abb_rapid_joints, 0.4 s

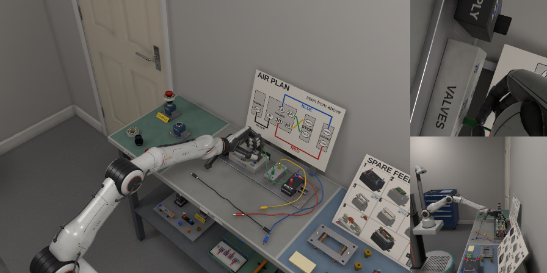R joints 1 55 60 -114 25 33, 988 -147 70, 44 -82 -37, 88 47 1, 0, tips 25 55 153, 27 78 156, 9 64 90, -14 59 80, -31 59 73. Torso joints 430. Base. Camera -126 -820 1307, 55 50 -66, 67 -75 -1
MoveAbsJ [0.7,54.8,60.4,-114.3,25.4,33.3], vmax, fine, tool0;
g_MoveTo 0.0;
Set_thumb [25.1,55.2,153.4];
Set_index [26.8,78.4,156.1];
Set_middle [9.0,63.7,89.7];
Set_ring [-14.4,59.1,80.2];
Set_little [-31.0,58.7,72.6];
Set_torso [430.0];
Set_base [0.0,0.0,0.0];

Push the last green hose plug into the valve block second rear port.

MoveAbsJ [0.7,54.3,60.2,-111.9,25.2,30.4], vmax, fine, tool0;
Set_thumb [27.4,71.5,145.2];
Set_index [29.6,61.0,145.9];
Set_middle [9.0,63.6,89.7];
Set_ring [-14.6,60.6,79.4];
Set_little [-31.1,59.8,72.4];
Set_base [0.0,-0.2,0.0];
